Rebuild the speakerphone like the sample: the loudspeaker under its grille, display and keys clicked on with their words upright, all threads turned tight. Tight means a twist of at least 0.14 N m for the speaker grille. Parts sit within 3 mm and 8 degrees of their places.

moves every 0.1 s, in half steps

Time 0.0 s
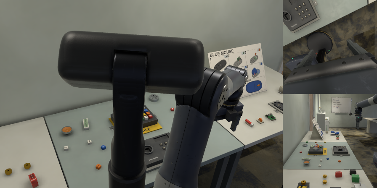C532 R578662439501600501594499534110e533576372

hold
B502497501
B506490503
B512479506
B518469509
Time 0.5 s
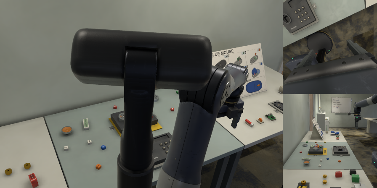C532 R580662443501600501594499535110e536576376

B524460512
B528454514
B530449515
B532445516
B532445516
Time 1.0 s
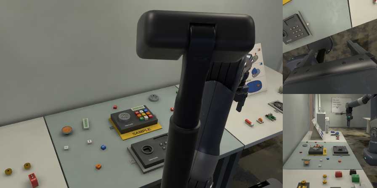C532 R595662473501600501591499540110e553576400

B532446516
B530450515
B528454514
B523461512
B518470510
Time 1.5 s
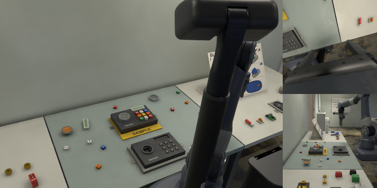C532 R606662499500600500589500545110e569576425

B512479507
B507489503
hold
hold
hold
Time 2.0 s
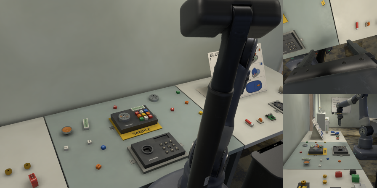C532 R607662503500600501589499546110e572576431

hold
R497500500500500500460
R484500498500500500460
R464500497499500502460
R432498495499500502468
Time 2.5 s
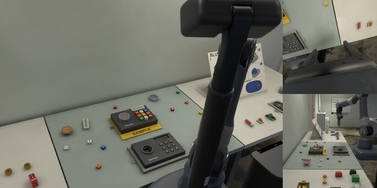C532 R602662503500600500589500546084e570575430

R404498493500500500500
R387498493
R381500493
R375500494
R378500494
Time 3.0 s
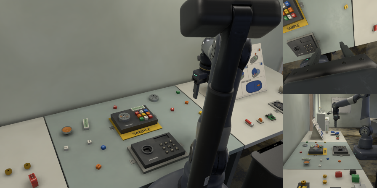C532 R570662502501600500589499546066e563574423

R377500492
R375500494
R378498496
R378498496
R380500495500500500500
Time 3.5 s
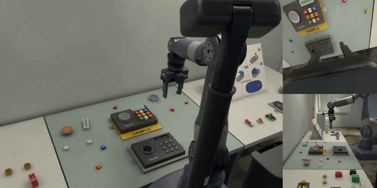C532 R536662500501600500589499546066e559574423

R378500494
R375500494
R377500495
R377500495
R377500495
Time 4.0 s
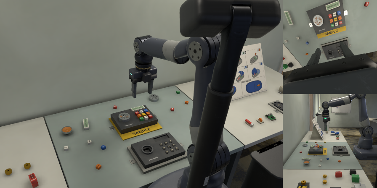C532 R503662498501600501589499546066e549576431

R377502495
R377506495
R378510496
R380512495
R381518496
